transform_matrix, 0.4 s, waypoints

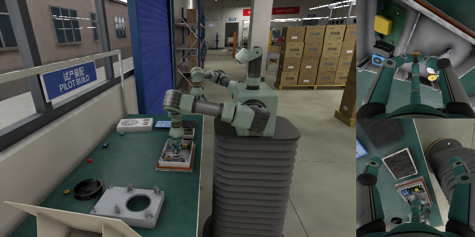R 325 -344 1044, 1 1 -100, -63 78 0, 142, tips 0 -82 147, 71 41 146, -71 41 146. L 434 -54 873, 0 0 -100, -81 59 0, 11, tips 0 14 147, 11 -6 146, -12 -7 147. Base. Camera 257 1143 1545, 13 -92 -36, -99 -12 -3
right matrix: -0.777 -0.629 0.005 0.325 -0.629 0.777 0.005 -0.344 -0.007 0.001 -1.000 1.044; gripper: 0.142; thumb: 0.000 -0.082 0.147; index: 0.071 0.041 0.146; middle: -0.071 0.041 0.146
left matrix: -0.587 -0.809 0.004 0.434 -0.809 0.587 -0.003 -0.054 0.000 -0.005 -1.000 0.873; gripper: 0.011; thumb: 0.000 0.014 0.147; index: 0.011 -0.006 0.146; middle: -0.012 -0.007 0.147
base: 0.000 0.000 0.000

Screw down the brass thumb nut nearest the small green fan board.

right matrix: -0.777 -0.629 0.005 0.324 -0.629 0.777 0.005 -0.343 -0.007 0.000 -1.000 1.044; thumb: 0.000 -0.082 0.146
left matrix: -0.896 -0.444 0.001 0.433 -0.444 0.896 0.003 -0.054 -0.002 0.002 -1.000 0.870; gripper: 0.016; thumb: 0.000 0.013 0.147; index: 0.019 -0.009 0.149; middle: -0.011 -0.007 0.147
